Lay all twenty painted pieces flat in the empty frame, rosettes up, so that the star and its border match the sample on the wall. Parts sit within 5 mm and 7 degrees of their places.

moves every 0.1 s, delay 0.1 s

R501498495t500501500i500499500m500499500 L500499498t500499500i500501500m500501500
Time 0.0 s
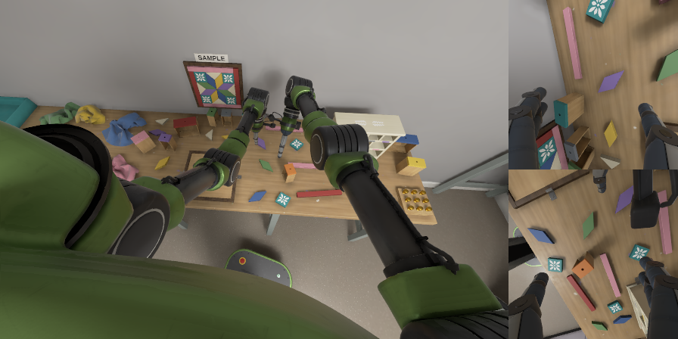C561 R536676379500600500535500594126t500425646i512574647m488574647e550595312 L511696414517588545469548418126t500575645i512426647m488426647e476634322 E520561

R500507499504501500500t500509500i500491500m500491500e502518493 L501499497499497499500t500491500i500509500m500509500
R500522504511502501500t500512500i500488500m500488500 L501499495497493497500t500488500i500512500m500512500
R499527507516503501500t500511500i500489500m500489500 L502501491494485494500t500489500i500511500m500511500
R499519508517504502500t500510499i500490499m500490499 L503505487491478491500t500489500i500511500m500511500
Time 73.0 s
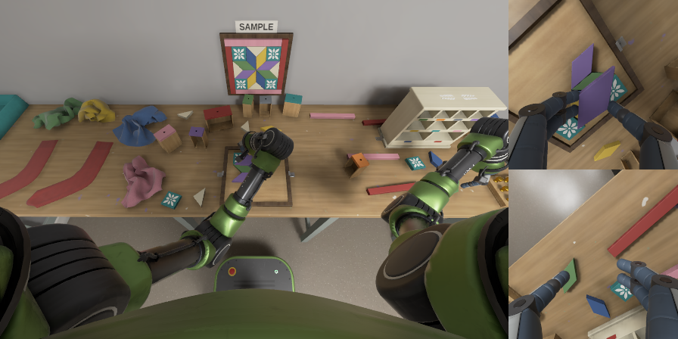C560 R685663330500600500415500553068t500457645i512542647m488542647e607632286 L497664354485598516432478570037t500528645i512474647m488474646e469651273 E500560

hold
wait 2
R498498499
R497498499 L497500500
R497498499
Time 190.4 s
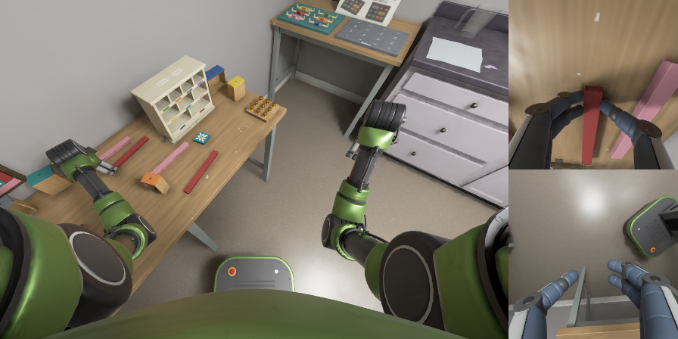C560 R596649354501600499442500419041t500470645i512528647m488528647e567652279 L346685356511598519414500552020t500518645i512480647m488480646e415647277 E500560

hold
R508497497501502501500t500504500i500495500m500496500 Lt500494498i500506498m500506498
R517496495502506501500t500510500m500495500 Lt500498499i500502499m500502499
R533494492503511502500t500507500i500495500 L500498499t500501500i500499500m500499500
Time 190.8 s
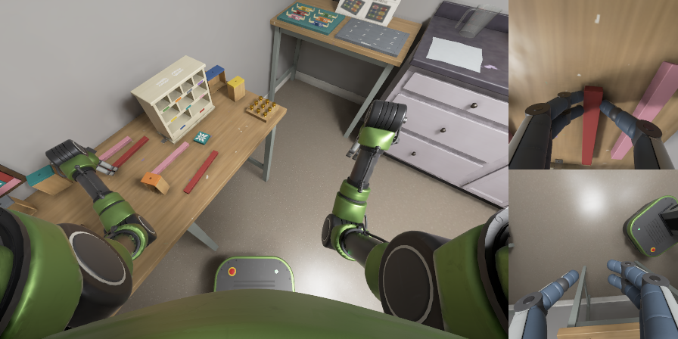C560 R597649354500600500441500419038t500472645i512527647m488527647e568652279 L346685356511598518414500552021t500518645i512480646m488480646e415647277 E500560

R547495490504515503500i500495500m500495500 L500496499t500502500i500498500m500497500
R563495487505519505500t500503500i500495500m500495500 L501491499t500503500i500496500m500496500
R575497484506523506500t500501500i500499500m500499500 L501486500t500504500i500495500m500495500
R582497482507525507500t500504499i500497499m500498499 L501481500t500504500i500497500m500497500
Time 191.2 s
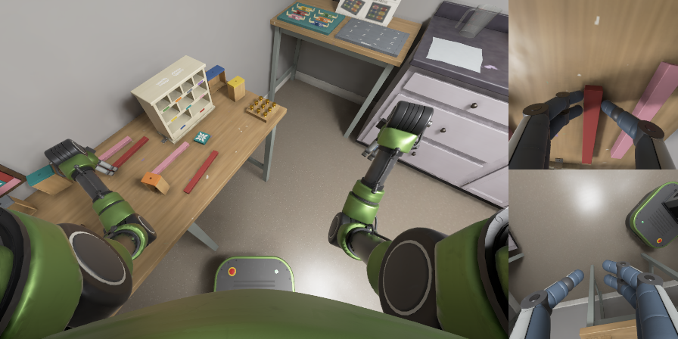C560 R612647351497600504428501431026t500478645i512521647m488521647e573651279 L346684356511598518414500552026t500521645i512477646m488477646e415647277 E500560

R585498481507525507500t500501500i500498500m500498500 L501477499t500504500
R584498481506524507500t500503499i500497499 L501473499497500501500
R584498481505523507500t500505499i500495499m500495499 L500468500494500503500
R584498481505522508500t500500501i500500501m500499500 L501464501490500506500t500501500
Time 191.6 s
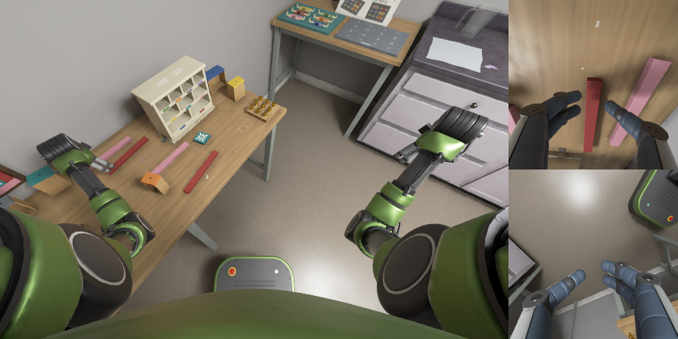C560 R639647346490599514412498453021t500481645i512519646m488520646e585648279 L346676356510598517414500552033t500525645i512475647m488475646e413646278 E500560

R583499481505521508500t500498501i500501500 L501461501487500508500
R576499482505519508500i500502501 L501466500488500507500
R566500485504516507500i500501500 L501474500490500506500
R550499488503512505500 L500486499
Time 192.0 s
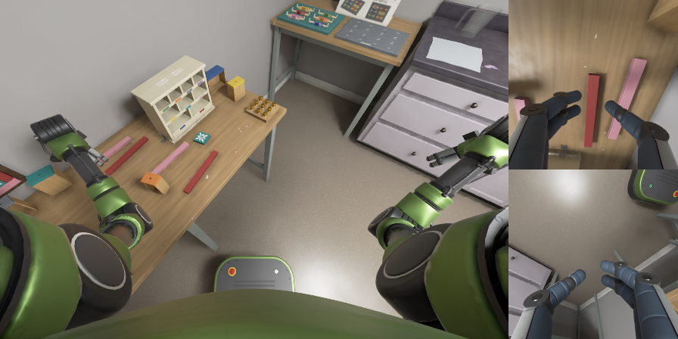C560 R663647341485597521404491473021t500480645i512519646m488518646e600641279 L346666356503600506414500552033t500526645i512475647m488475646e412643284 E500560

R534499492502508503500
R518499495
R507499497501502500500 L499499499
hold
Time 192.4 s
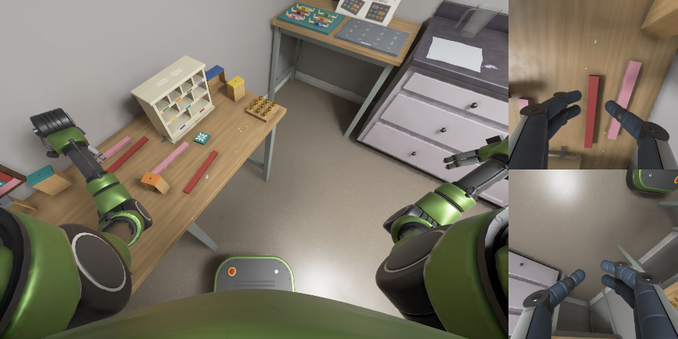C560 R677647338483595525402486483022t500480645i512519647m488519646e608636279 L346662356500600501414500552033t500526645i512475647m488475646e411641286 E500560

hold
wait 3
L499501499
hold
hold
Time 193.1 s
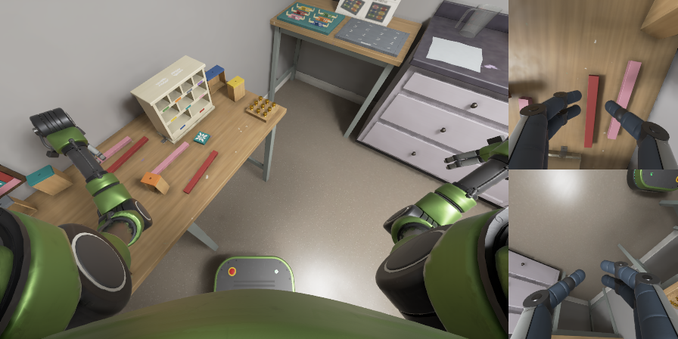C560 R677647338483595526402487484022t500480645i512519647m488519646e608636279 L346662356500600501414500552033t500526645i512475647m488475646e411641286 E500560

L499500499
hold
hold
B500499501
B500496505
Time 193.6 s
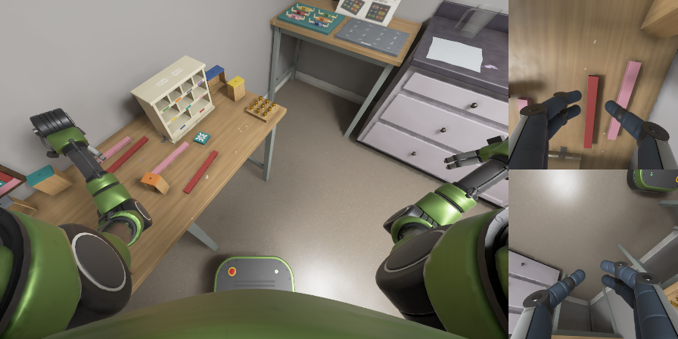C560 R677647338483595526402487484022t500480645i512519647m488519646e608636279 L345663356500600501414500552033t500526645i512475647m488475646e411641286 E500560

B500492511
B500487517
B500482522
B500477527
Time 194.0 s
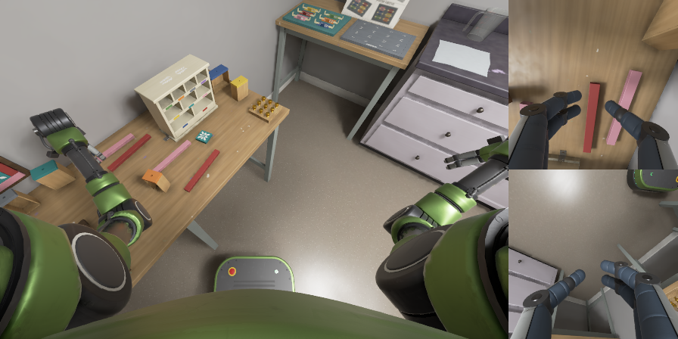C560 R677646338483595526402487484022t500480645i512519647m488519646e608636278 L346663356500600501414500552033t500526645i512475647m488475646e411641287 E500560

B500473533
B500469539
B501465544
B501461549
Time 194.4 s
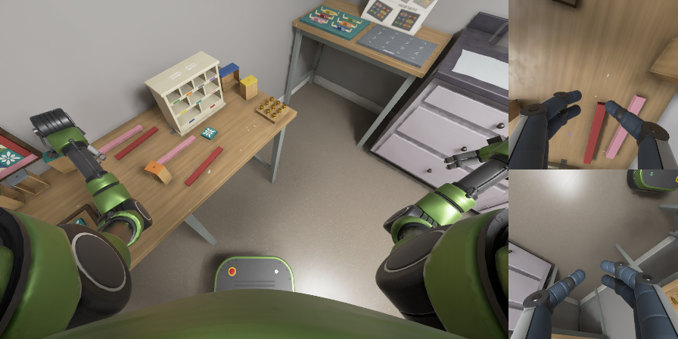C560 R677647338483595526402487484022t500480645i512519647m488519646e607636277 L345663356500600501414500552033t500526645i512475647m488475646e411641288 E500560

B501458554
B501454558
B502450562
B502447567
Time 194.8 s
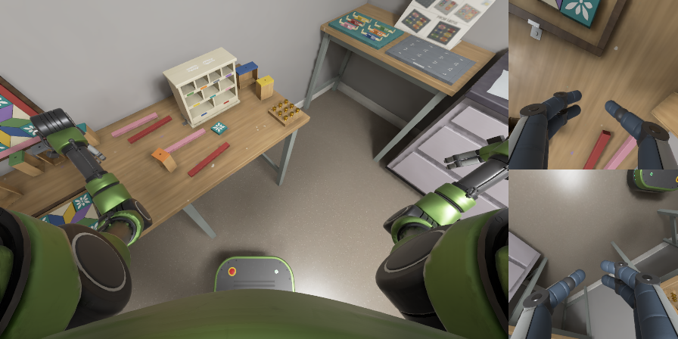C560 R677647338483595526402487484022t500480645i512519647m488519646e607636276 L346663356500600501414500552033t500526645i512475647m488475646e410641288 E500560

B502444571
B503441574
B503439577
B503437580
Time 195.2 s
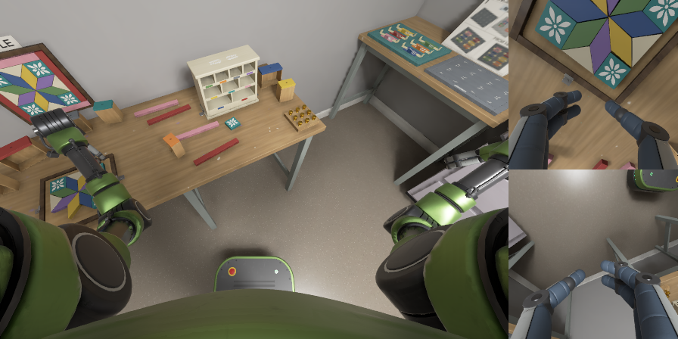C560 R677647338483595526402487484022t500480645i512519647m488519646e607636276 L346663357500600501414500552033t500526645i512475647m488475646e410641289 E500560

B503435582
B504433584
B504431586
B504430588
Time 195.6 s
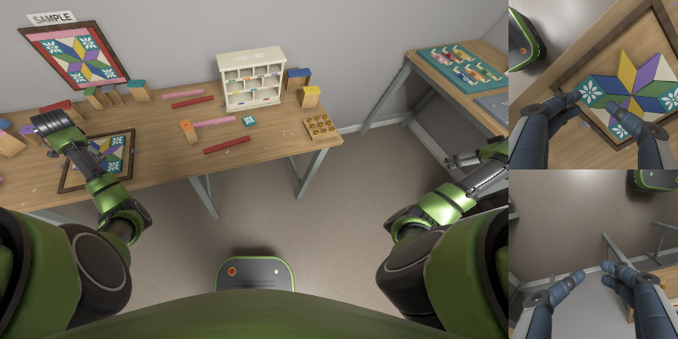C560 R677647338483595526402487484022t500480645i512519647m488519646e608636279 L345663357500600501414500552033t500526645i512475647m488475646e411641287 E500560

B504429589
B505429590
B505429590
B504429590
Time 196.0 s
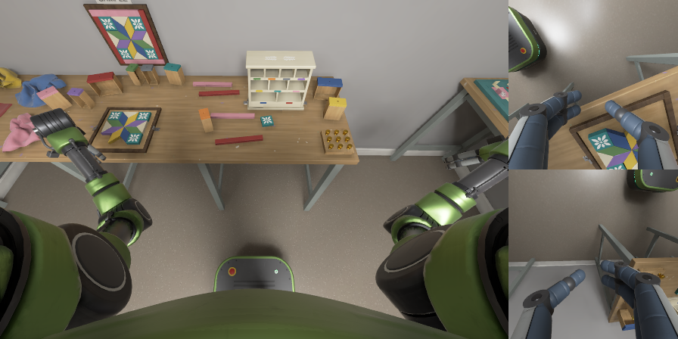C560 R677647338483595526402487484022t500480645i512519647m488519646e606636276 L345663357500600501414500552033t500526645i512475647m488475646e409641290 E500560

B504429589
B504430588
B504431587
B504432586
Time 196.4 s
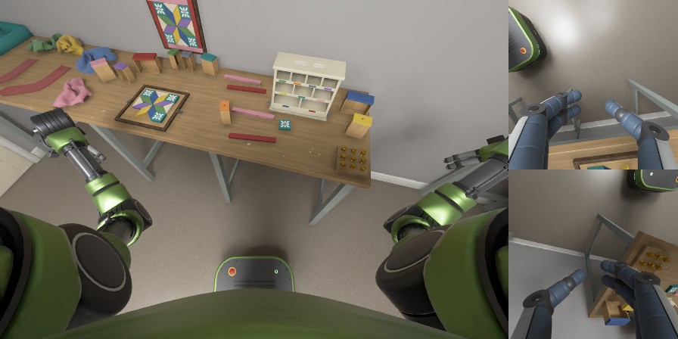C560 R677647338483595526402487484022t500480645i512519647m488519646e606636276 L345662357500600501414500552033t500526645i512475647m488475646e409641290 E500560

B504434584
B503436582
B503438579
B503439576
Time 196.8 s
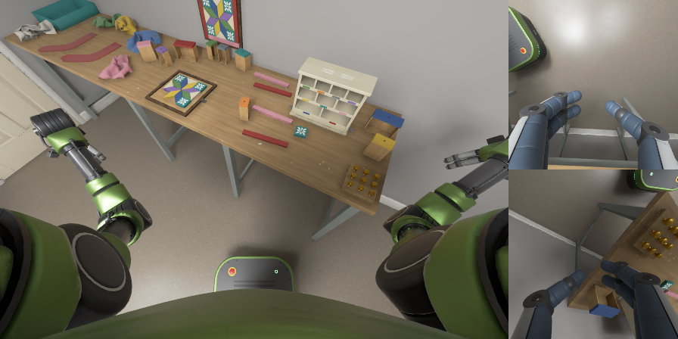C560 R677647338483595526402487484022t500480645i512519647m488519646e606636276 L345663356500600501414500552033t500526645i512475647m488475646e409641289 E500560

B503442572
B502445569
B502449565
B502452561
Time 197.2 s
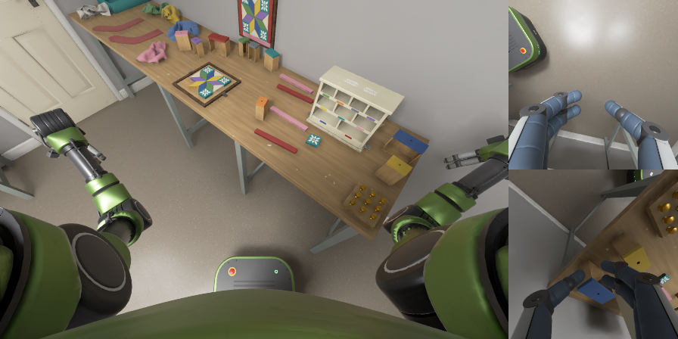C560 R677647338483595526402487484022t500480645i512519647m488519646e606636276 L345662356500600501414500552033t500526645i512475647m488475646e409641289 E500560

B501455557
B501459552
B501463547
B501467542
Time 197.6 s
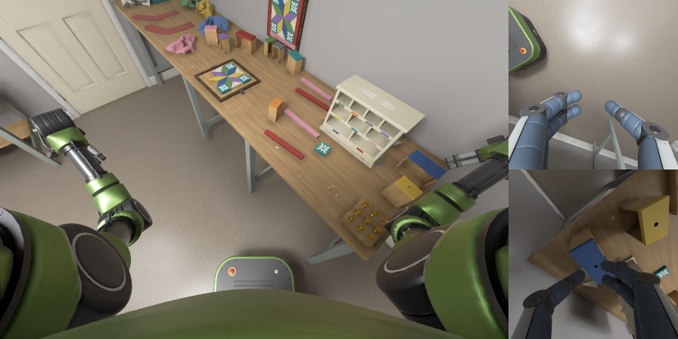C560 R677647338483595526402487484022t500480645i512519647m488519646e607636277 L345662356500600501414500552033t500526645i512475647m488475646e410641288 E500560

B500471537
B500475531
B500479525
B500484520
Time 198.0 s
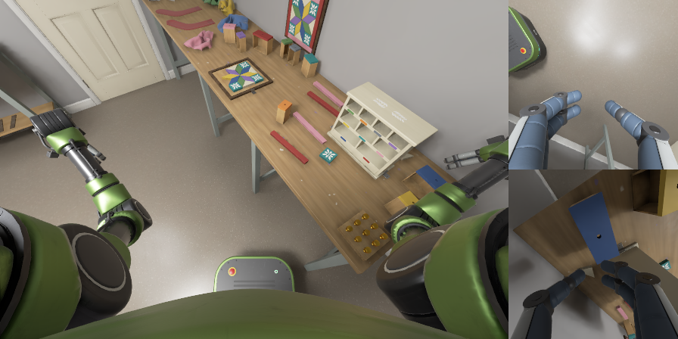C560 R677647338483595526402487484022t500480645i512519647m488519646e607636278 L345662356500600501414500552033t500526645i512475647m488475646e410641287 E500560

B499489514
B500494509
hold
hold
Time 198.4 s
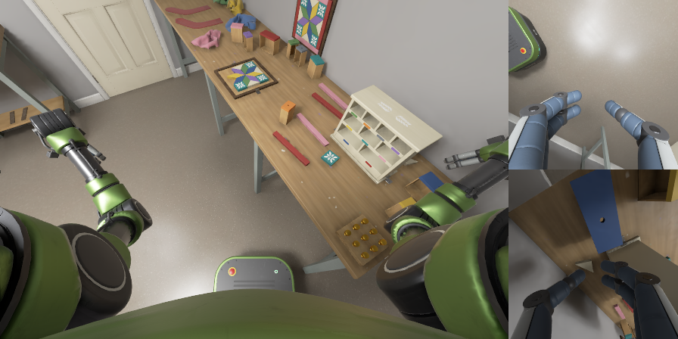C560 R677647338483595526402487484022t500480645i512519647m488519646e608636279 L345662356500600501414500552033t500526645i512475647m488475646e411641286 E500560

hold
hold
hold
R500492499
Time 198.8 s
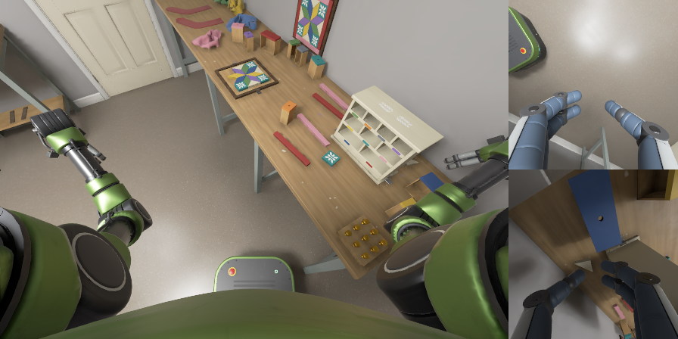C560 R677647338483595526402487484022t500480645i512519647m488519646e608636278 L345663356500600501414500552033t500526645i512475647m488475646e411641286 E500560

R500482499
R500466499
R499453499
R499439499
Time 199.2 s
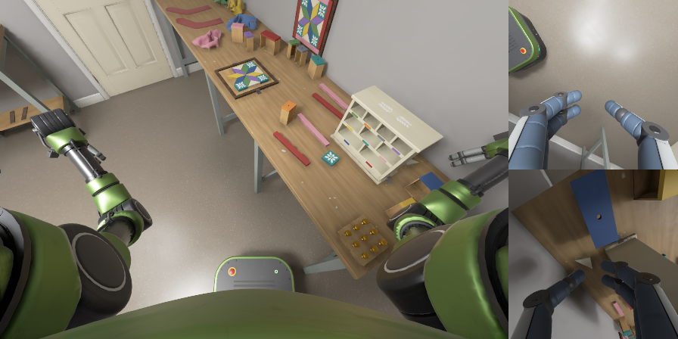C560 R677640338483595526402487484022t500480645i512519647m488519646e610634280 L345663356500600501414500552033t500526645i512475647m488475646e411641286 E500560

R499429501501500501500
R498428510504500503500
R496435523509500506500
R493455543516500510500
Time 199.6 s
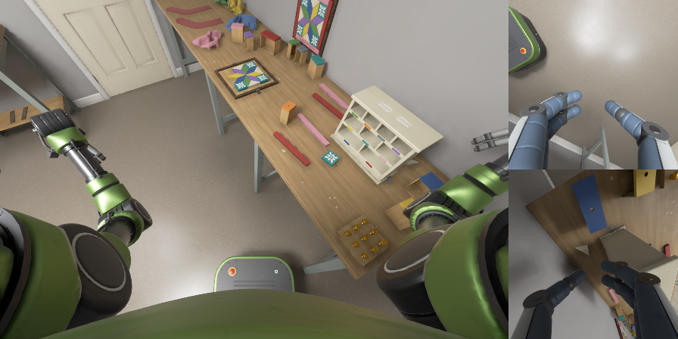C560 R677618340482594528402486483022t500480645i512519647m488519646e617624285 L345663356500600501414500552033t500526645i512475647m488475646e411641286 E500560

R490476559522499514500
R489498568526500517500
R489514568526500518500
R491537553520501514500
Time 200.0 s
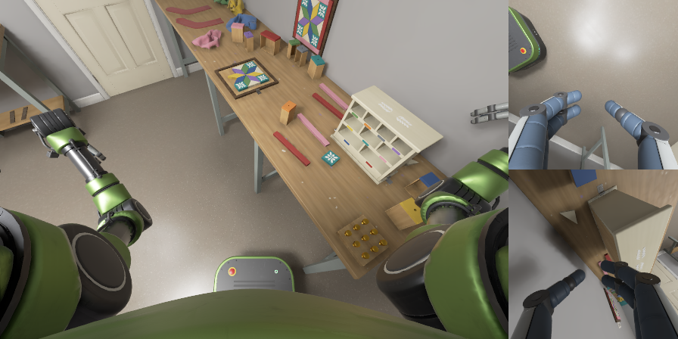C560 R674610356470584545405478479022t500480645i512519647m488519646e621616289 L345663356500600501414500552033t500526645i512475647m488475646e411641286 E500560

R493557534514501509500
R496573516
R498580506504501502500
R499582501
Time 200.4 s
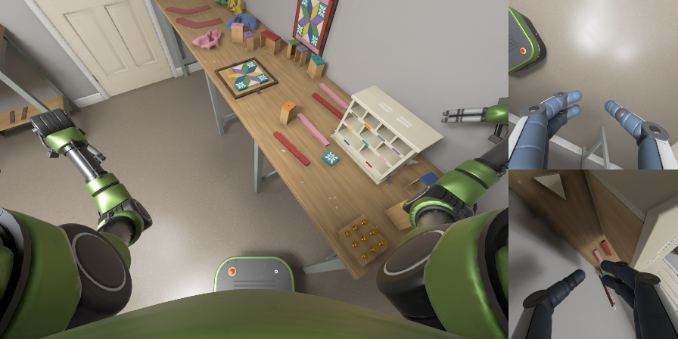C560 R671628371460569560408469475022t500480645i512519647m488519646e617622288 L345663356500600501414500552033t500526645i512475647m488475646e411641286 E500560

R499582499
R499579498
R500575498
R500566499
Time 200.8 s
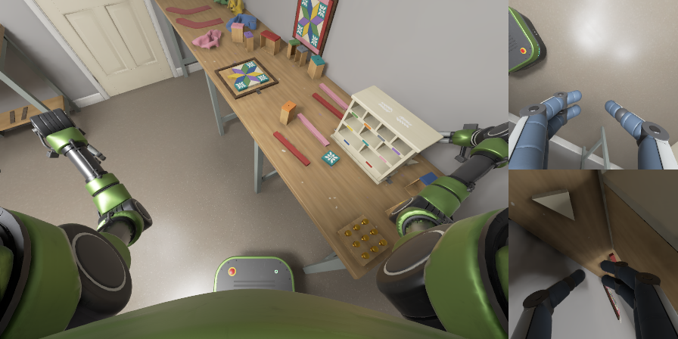C560 R671655372460569561408469475022t500480645i512519647m488519646e611631283 L345663356500600501414500552033t500526645i512475647m488475646e411641286 E500560

R500556499
R499543499
R499530499
R499517499
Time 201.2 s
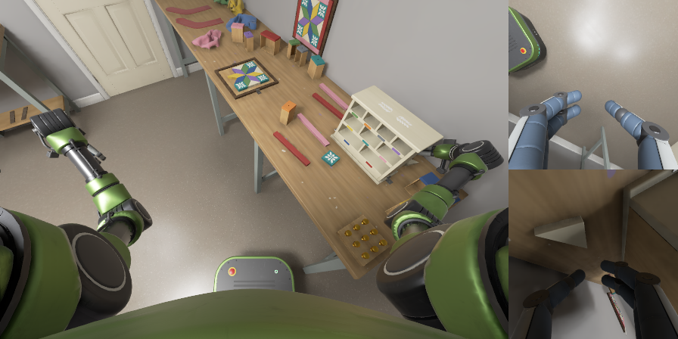C560 R671674372460569561408469475022t500480645i512519647m488519646e608634282 L345663356500600501414500552033t500526645i512475647m488475646e411641286 E500560

R500508499
hold
R500500499
hold
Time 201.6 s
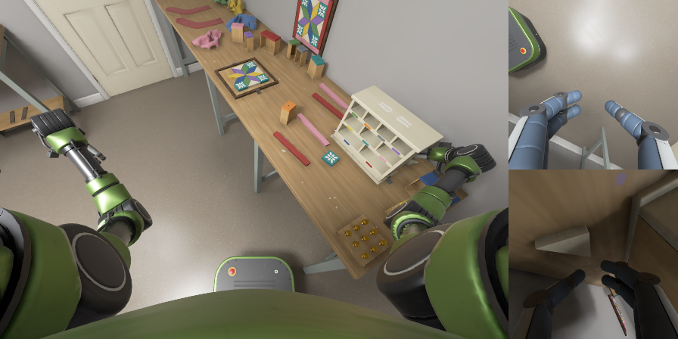C560 R671677372460569561408469475022t500480645i512519647m488519646e608634281 L345663356500600501414500552033t500526645i512475647m488475646e411641286 E500560

hold
R500505498
R500511497500500499500
R500516497
R500516498499500499500
R500513498
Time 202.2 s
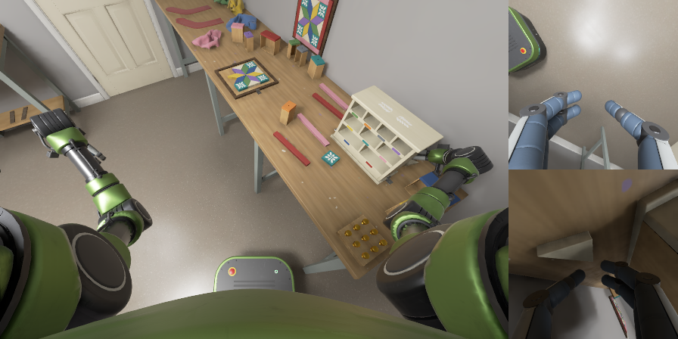C560 R672680371461569561408470475022t500480645i512519647m488519646e608635281 L345663356500600501414500552033t500526645i512475647m488475646e411641286 E500560

R500509498
R502504496
R504502493
R507500489
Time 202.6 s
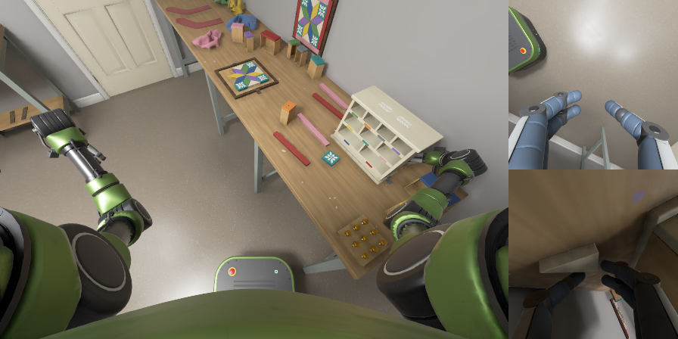C560 R672684371461570560408470475022t500480645i512519647m488519646e608634281 L345663356500600501414500552033t500526645i512475647m488475646e411641286 E500560

R510499485
R514499480
R517499475
R520498471
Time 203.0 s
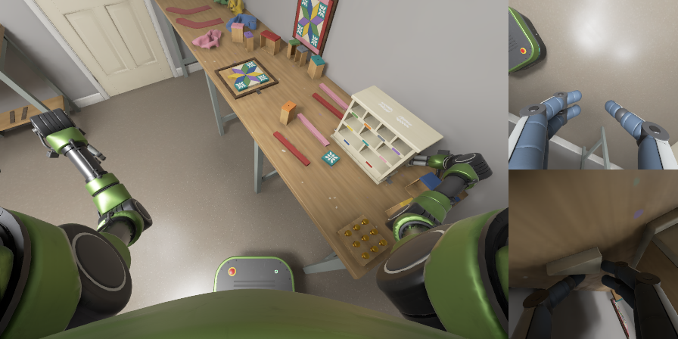C560 R675684367461570560408470475022t500480645i512519647m488519646e609634280 L345663356500600501414500552033t500526645i512475647m488475646e411641286 E500560

R520498470
R521498469
R521499469
R521499469
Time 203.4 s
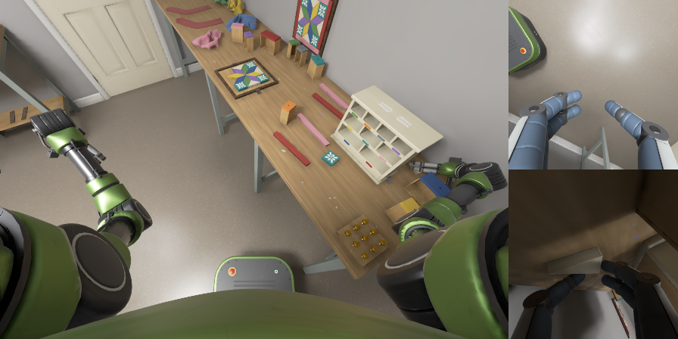C560 R680684359461570560408470475022t500480645i512519647m488519646e612634276 L345663356500600501414500552033t500526645i512475647m488475646e411641286 E500560

R521499469
R520499470
R520499470
R518499473
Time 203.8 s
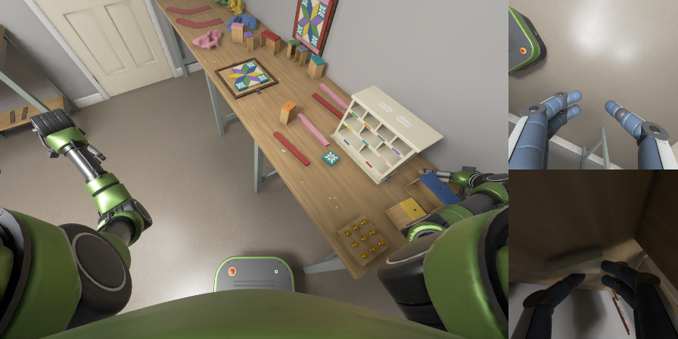C560 R688684348461570560408470475022t500480645i512519647m488519646e616632272 L345663356500600501414500552033t500526645i512475647m488475646e411641286 E500560

R515498478
R511499483
R507498489
R503494494
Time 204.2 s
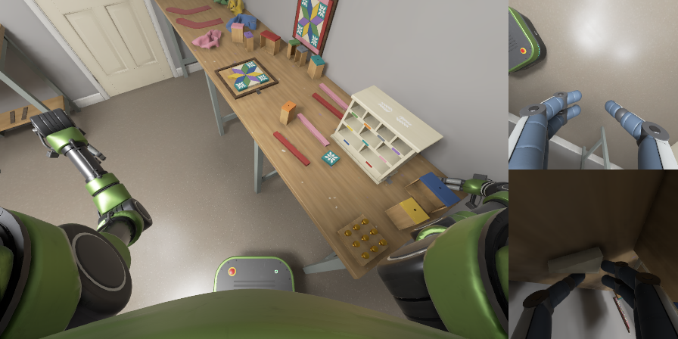C560 R694684340461570560408470475022t500480645i512519647m488519646e620630269 L345663356500600501414500552033t500526645i512475647m488475646e411641286 E500560

R500489498
R498481500
R498477500
R499479500
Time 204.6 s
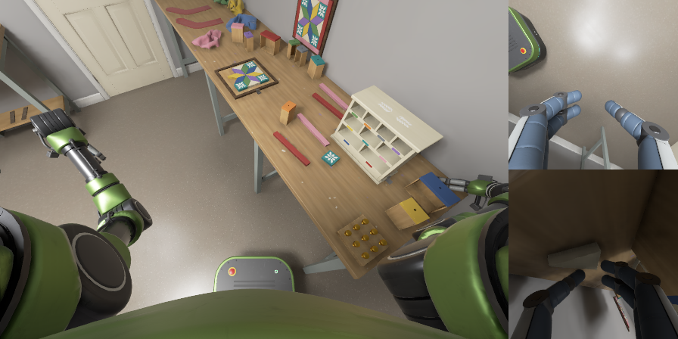C560 R695681339461570560408470475022t500480645i512519647m488519646e620630269 L345663356500600501414500552033t500526645i512475647m488475646e411641286 E500560

R499484500
hold
hold
hold
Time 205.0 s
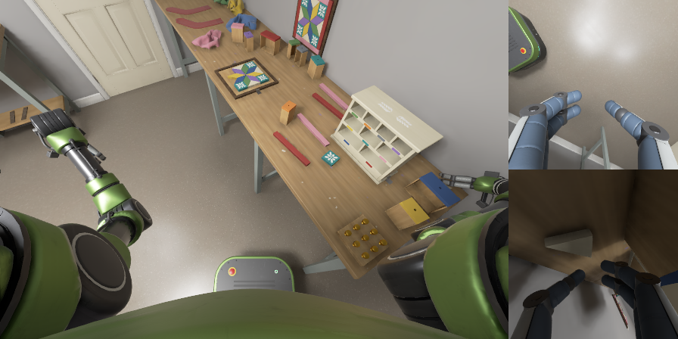C560 R695676339461570560408470475022t500480645i512519647m488519646e620630269 L345663356500600501414500552033t500526645i512475647m488475646e411641286 E500560

hold
hold
hold
R499498499
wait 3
R498491499499501501500t500496500i500504500m500505500 L508499499500501500500t500505500i500495500m500495500
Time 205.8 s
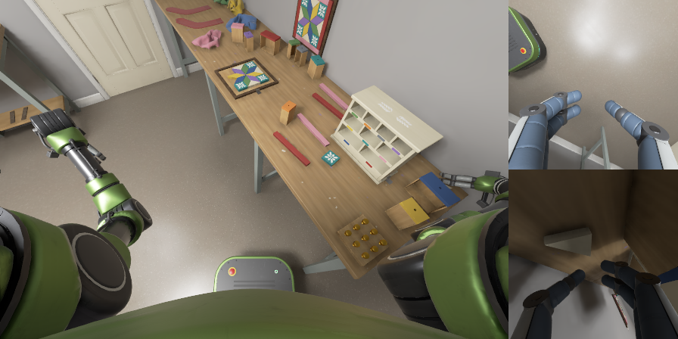C560 R694675339461570560408470475022t500480645i512519647m488519646e620630269 L345663356500600501414500552033t500526645i512475647m488475646e411641286 E500560

R497482498498503503500t500489500i500511500m500511500 L518497499500503500500t500513500i500487500m500487500
R493473496494509507500 L534497500500505500500t500517500i500483500m500483500
R489468494489516512500 L549498500500508500500
R485467492482525517500 L565498500500510500500
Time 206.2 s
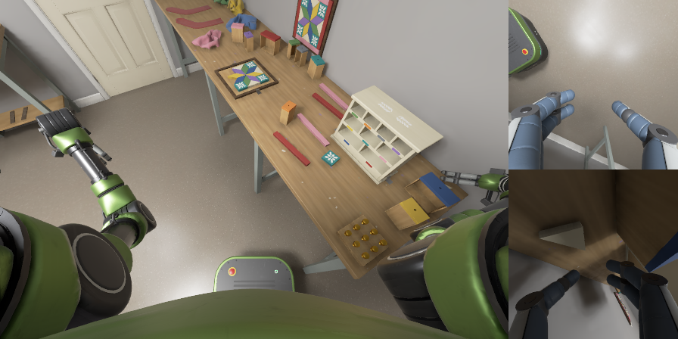C560 R693670338461570560408465482040t500471646i512528647m488528646e619631269 L352662356500600501416499555058t500538645i512463647m488463647e414643285 E500560

R482468491478532522500 L577499500500513500500
R480472491475537524500 L584499500500515499500
R480476491475540524500 L587500500500517499500
R481479492478541520500 L587500500500518499500
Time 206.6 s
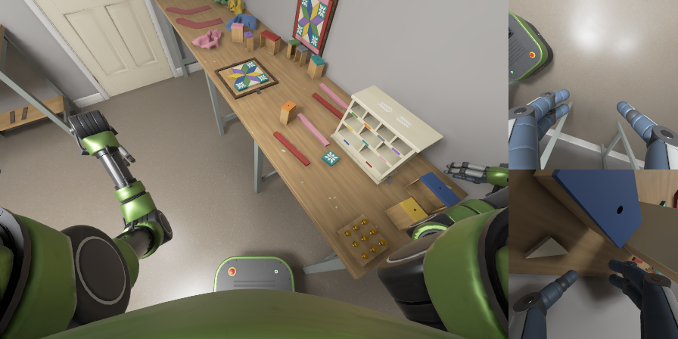C560 R688661336464574556417447517044t500469645i512530647m488529646e618631272 L373661357499600501424499565068t500543645i512458647m488458646e425649280 E500560

R482482492483542514500 L587501501500518499500
R481484493493542501500 L587501500499519499500
R480486492502543490500 L587501500499520499500
R479487492511544487500 L587501500499521499500
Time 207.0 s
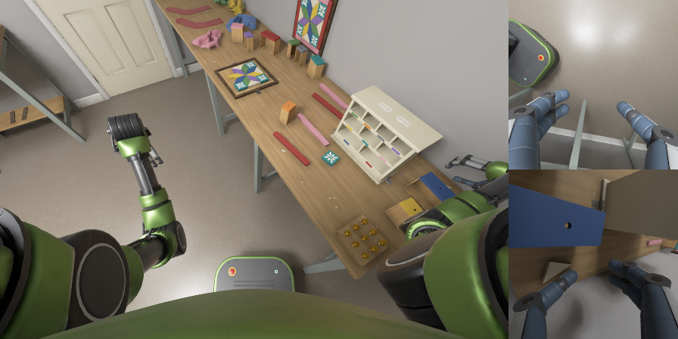C560 R682655334482581556449443565044t500469645i512530647m488529646e615631275 L406662357499600501440499580068t500543645i512458647m488458646e436653274 E500560

R480488493517545490500 L587501500500522499500
R483490494522544498500 L588501501500522499500
R487493496526542506500 L588501501500522499500
R490495497529540514500 L588501501500522499500
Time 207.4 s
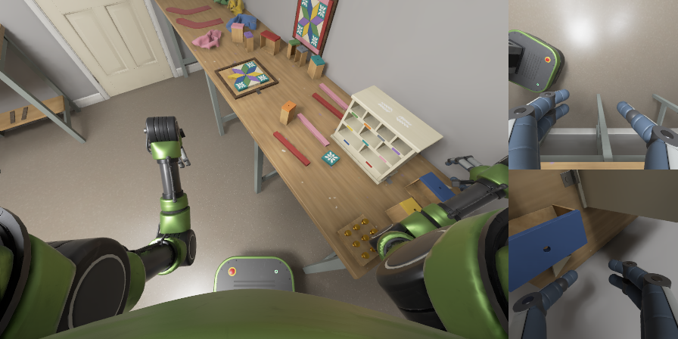C560 R677651332523569569479434572044t500469645i512530647m488529646e599645269 L435662357499600500462499592068t500543645i512458647m488458646e445655270 E500560

R492496498530538519500 L588501501500522499500
R494497498530536524500 L588501501500522499500
R495497498529534528500 L587501501500522499500
R497498497528532532500 L587501501500522499500
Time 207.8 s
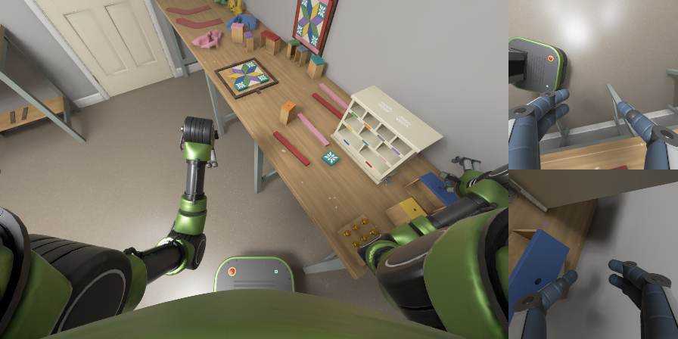C560 R675649332542551575523414546044t500469645i512530647m488530646e591650263 L464663358499600500486500599068t500543645i512458647m488458646e451655270 E500560

R498498497526531535500 L587501501500521499500
R499498497523529538500 L588501501500520499500
R500497498521528540500 L588501500500519499500
R500496500518526543500 L588501500500518499500
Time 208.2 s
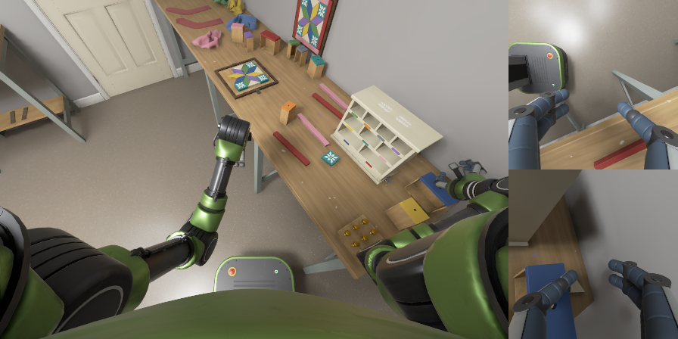C560 R675649332549548573565424506044t500469645i512530647m488530646e590651260 L493663358499600500510500600068t500543645i512458647m488458646e459653274 E500560

R498496501516524545500 L587501500500518499500
R497494502512522546500 L587501501500517499500
R497493503508521547500 L585501501500515499500
R497493504503520548500 L579501500500513499500
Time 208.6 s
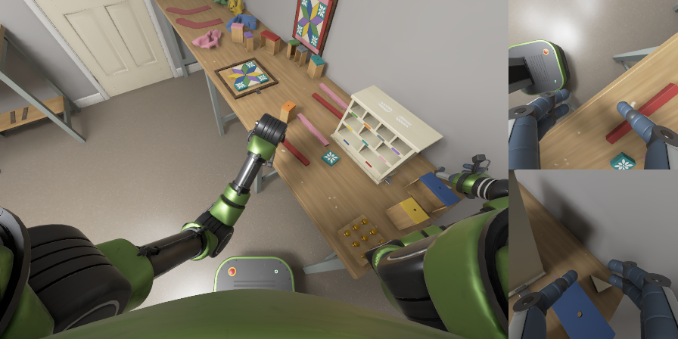C560 R675648332544557569589461476044t500469645i512530647m488529646e595649260 L518664358499600500527500596068t500543645i512458647m488458646e470649279 E500560

R498493505497520548500 L568500500500511499500
R500493507490521546500 L551500500501508499500
R502493508484522543500 L535499500501505499500
R503493510477524538500 L518499500
